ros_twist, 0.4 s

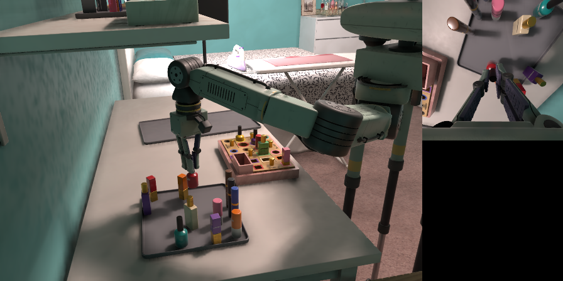R 716 -192 923, 1 0 -100, 99 10 1, 12. Base. Camera 1073 562 1344, -45 -80 -39, -86 50 -4

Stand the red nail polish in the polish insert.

twist: {linear: {x: -0.244, y: -0.127, z: 0.028}, angular: {x: 0.00, y: 0.00, z: 0.00}}
gripper: {position: 0.007}
cmd_vel: {linear: {x: 0.000, y: 0.000}, angular: {z: 0.000}}
